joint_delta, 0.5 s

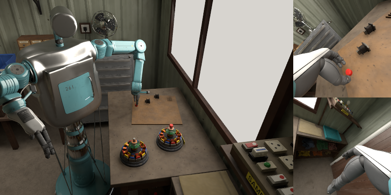R joints 59 65 -20 115 69 -99 31, 451 -375 437, 0 0 -100, 100 0 0, 96, tips 15 -12 123, 21 106 124, 4 106 125. L joints 73 78 -130 116 59 -78 -168, 152 473 49, 0 0 -100, 75 -67 0, 39, tips 15 -20 124, 24 -73 125, 6 -73 125. Torso joints 409. Base. Camera 1038 -567 960, -51 67 -54, 79 62 2

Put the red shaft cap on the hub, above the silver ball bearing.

L470463497459500536513486t500489499i499507500m500506500 B500500500
